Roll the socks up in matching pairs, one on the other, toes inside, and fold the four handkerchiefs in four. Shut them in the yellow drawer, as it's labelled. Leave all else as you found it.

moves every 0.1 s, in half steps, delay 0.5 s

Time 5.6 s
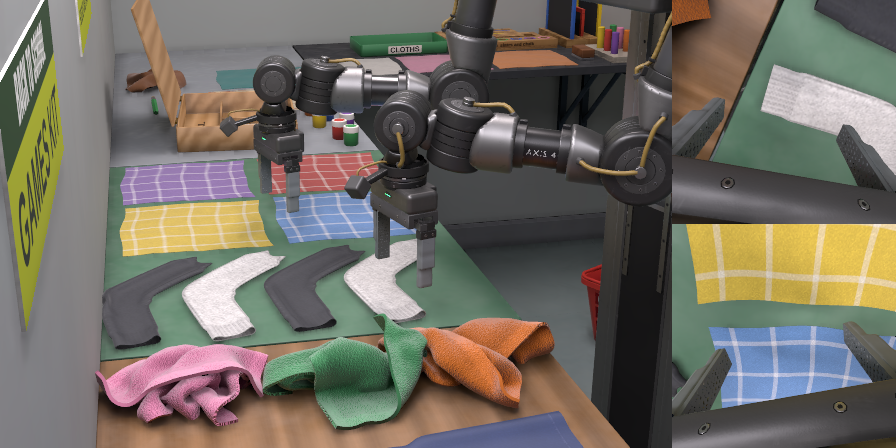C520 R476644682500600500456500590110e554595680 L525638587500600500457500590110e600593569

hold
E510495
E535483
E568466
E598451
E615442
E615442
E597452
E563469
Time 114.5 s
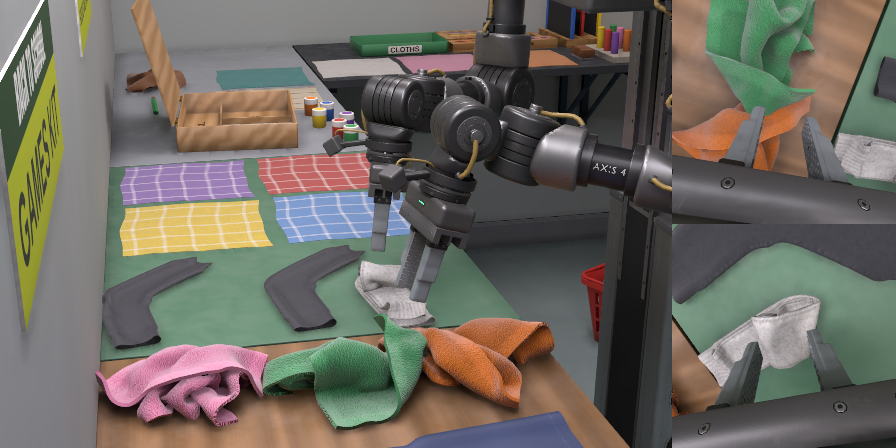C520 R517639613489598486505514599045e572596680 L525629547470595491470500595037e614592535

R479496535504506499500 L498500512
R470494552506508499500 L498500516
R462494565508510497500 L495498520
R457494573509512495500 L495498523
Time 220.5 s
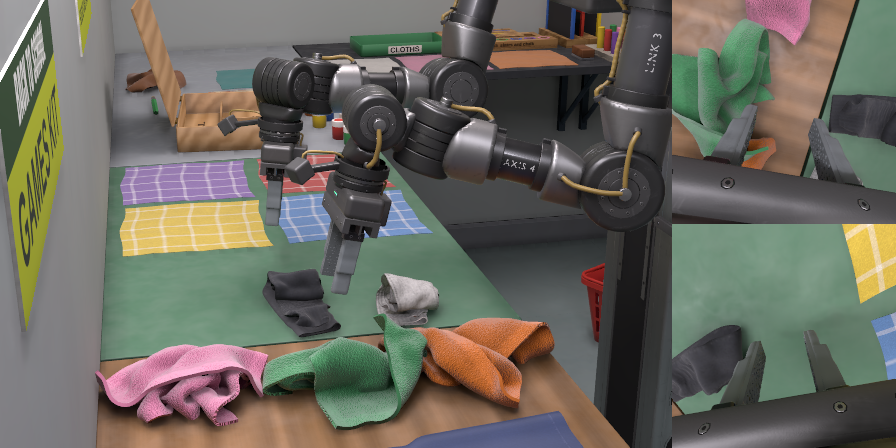C520 R476635635490599492500508600039e550590667 L500627553476597494478500598052e588595550

R491502576 L477514588500508500500
R491502574504498499500 L478514584502508500500
R492502570 L481516574502510500500
R491502565504498499497 L483516564500510500500
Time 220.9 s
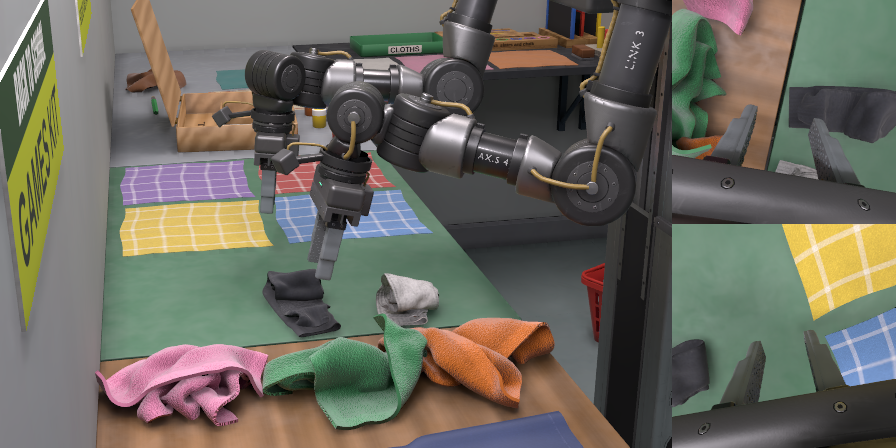C520 R473635650491599495499505600039e549591669 L495630571476597495482500598054e582594551

R494502556 L487516549500508500500
R495502546502500498500 L491516535502506500500
R497500534502500498500 L495518520502506498500
R497500524 L497520510504504499500
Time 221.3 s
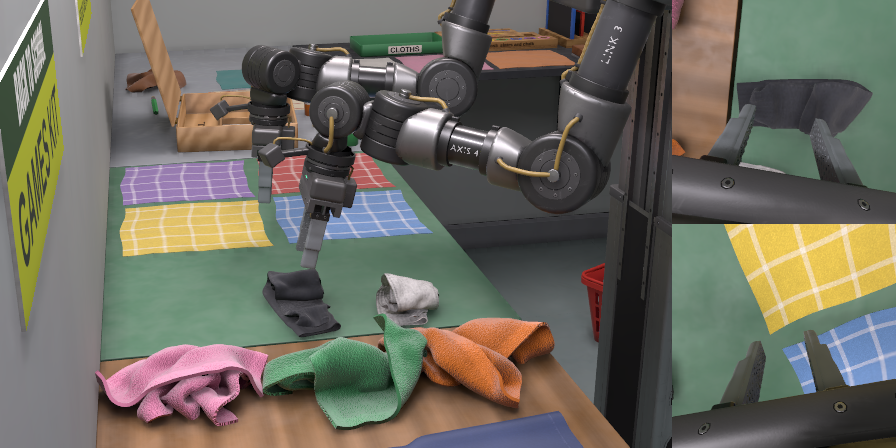C520 R471636666492600498498502600039e549591673 L490633589476597497488500599055e573592557

R498500512 L499522504505504497500
L499524504505504497500
L500522502503504496500
L500516502502502498500
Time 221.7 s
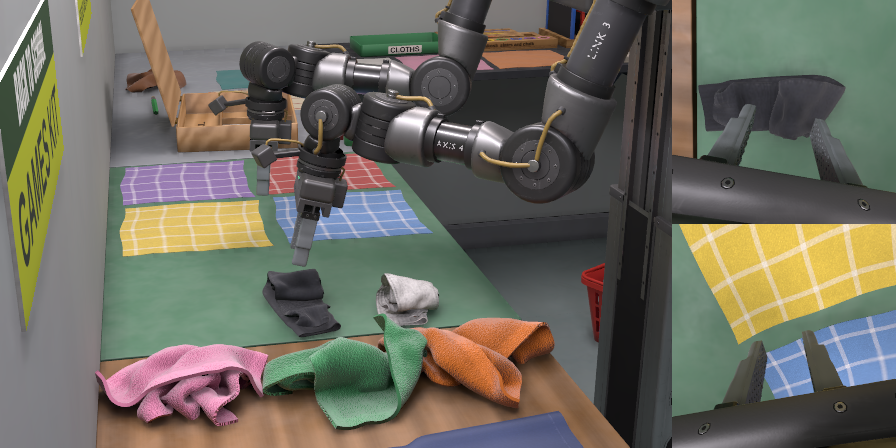C520 R470636676493600499497501600036e547591676 L487636598476597498493500600055e569590563

L500508500
hold
hold
L500506500
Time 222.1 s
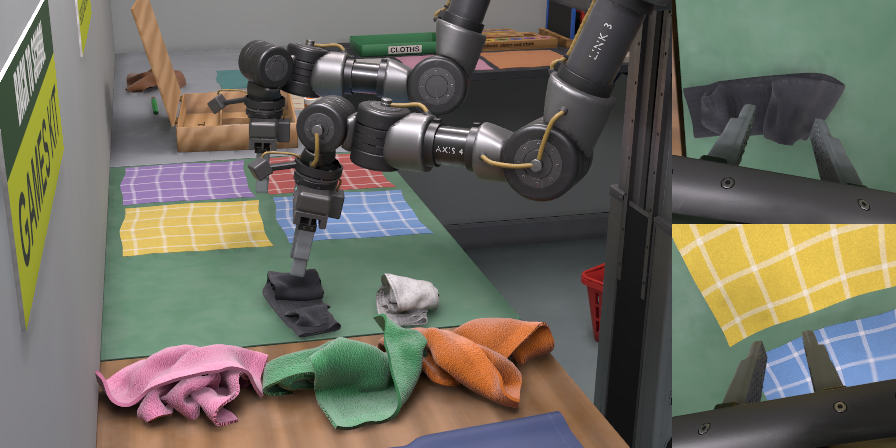C520 R469636679493600500497500600036e546591678 L487641599478598501496498600055e570590567

L500512500
L500522500
L500528500
L500532500
L498530500
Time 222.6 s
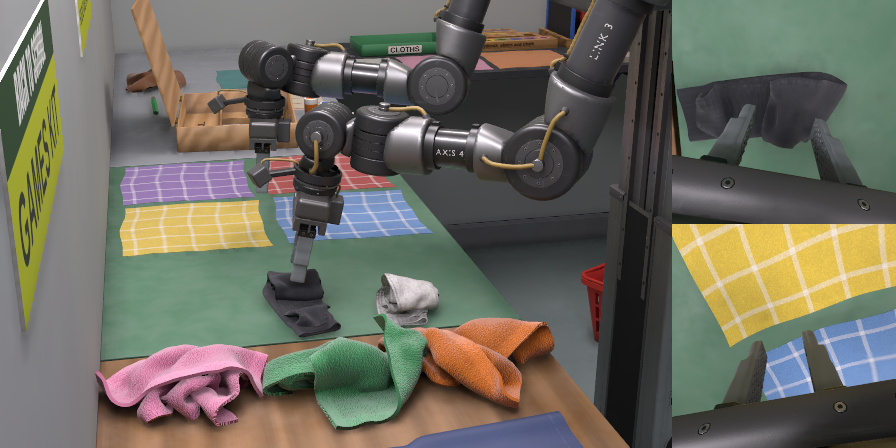C520 R470636679493600500497500600036e546591678 L487643599479598502497497600055e570591568

L498524500
L500516500500500500493
L500508500
L500504502500500500491
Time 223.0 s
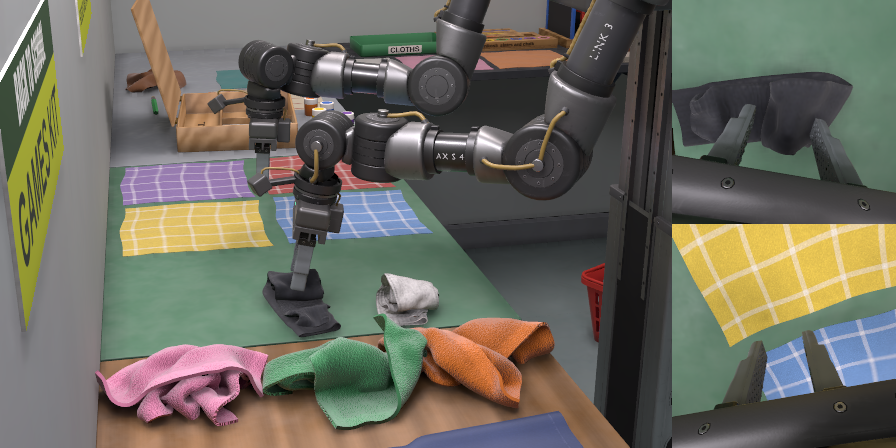C520 R470636679493600500497500600036e546591678 L487647599479598502497497600055e571590568

L499500504
L501500506500500500490
L501500508500500500490
L501500510500500500492
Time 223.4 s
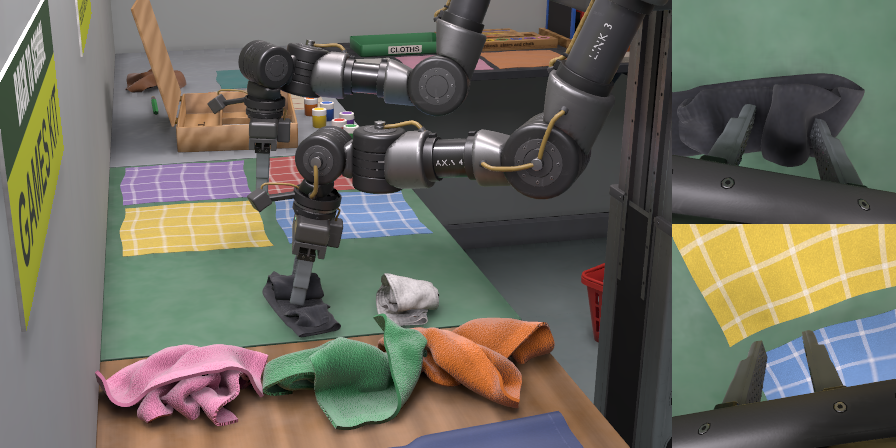C520 R469636679493600500497500600036e546591678 L487652599479598502497497600048e570590569

L499500510
L499500510500500500492
L499500510
L501502510500500500494e495498495
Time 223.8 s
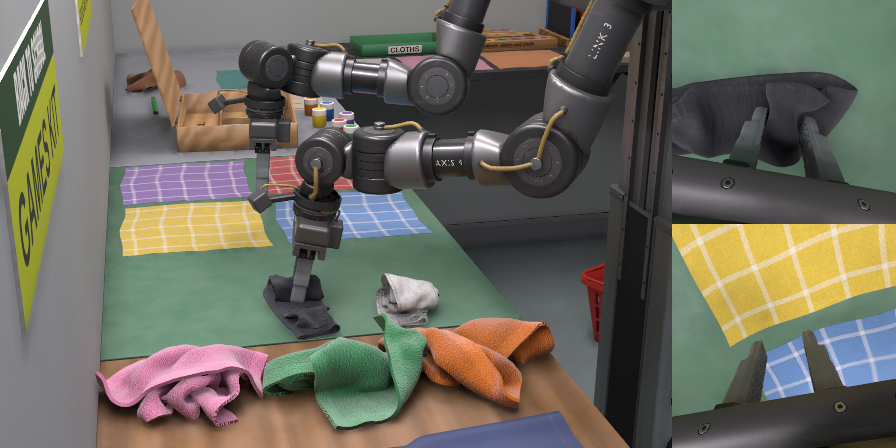C520 R470636679493600500497500600036e546591678 L487652600479598502497497600030e570590569

L501502508e493498493
L501500506500500500495e495500493
L501500506500502500495
hold
